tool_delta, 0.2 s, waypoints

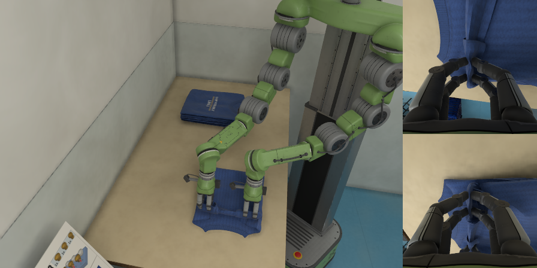R 25 1084 935, -2 99 -12, 19 12 97, 0, tips 19 -8 146, 18 8 147, -18 8 147, -18 -8 147. L 201 1085 900, -2 99 -12, 19 12 97, 2, tips 19 9 146, 18 -10 146, -18 -10 146, -18 9 145. Base. Camera 1130, 0 61 79, 100 -1 0

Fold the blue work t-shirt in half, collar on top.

R500497499500500500501t500514491i500475485m500474484r500524484 L500497500500500500498t500486492i500524486m500523487r500479488 B500500500
